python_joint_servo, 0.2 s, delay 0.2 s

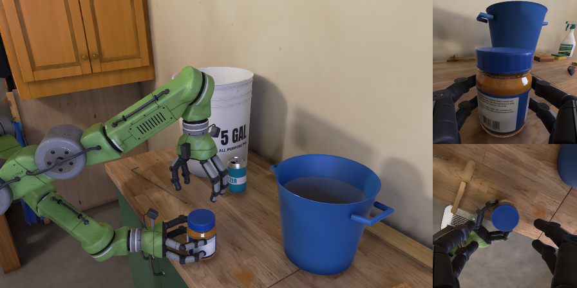R joints 19 14 85 18 106 164 151, 543 -362 205, 0 0 -100, 43 -90 0, 88, tips 18 -52 147, 18 52 146, -18 52 146, -18 -52 146. L joints -63 32 5 39 67 45 6, 536 -362 55, 90 -42 -8, -42 -91 0, 69, tips 18 41 146, 18 -44 147, -18 -44 146, -18 40 144. Torso joints 730. Camera 211 -991 634, 48 78 -40, 84 -54 -3
right.servo_j([0.337, 0.249, 1.492, 0.322, 1.843, 2.862, 2.633])
right.gripper.move(0.088)
right.move_thumb(0.018, -0.052, 0.147)
right.move_index(0.018, 0.052, 0.146)
right.move_middle(-0.018, 0.052, 0.146)
right.move_ring(-0.018, -0.052, 0.146)
left.servo_j([-1.105, 0.558, 0.084, 0.673, 1.172, 0.789, 0.106])
left.gripper.move(0.069)
left.move_thumb(0.018, 0.041, 0.146)
left.move_index(0.018, -0.044, 0.147)
left.move_middle(-0.018, -0.044, 0.146)
left.move_ring(-0.018, 0.040, 0.144)
torso.move(0.730)

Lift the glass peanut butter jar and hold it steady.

right.servo_j([0.341, 0.238, 1.503, 0.321, 1.841, 2.864, 2.631])
right.move_thumb(0.018, -0.052, 0.146)
left.servo_j([-1.106, 0.451, 0.220, 0.771, 1.328, 0.774, -0.084])
left.gripper.move(0.054)
left.move_thumb(0.018, 0.014, 0.140)
left.move_index(0.018, -0.003, 0.136)
left.move_middle(-0.018, -0.003, 0.136)
left.move_ring(-0.018, 0.003, 0.131)
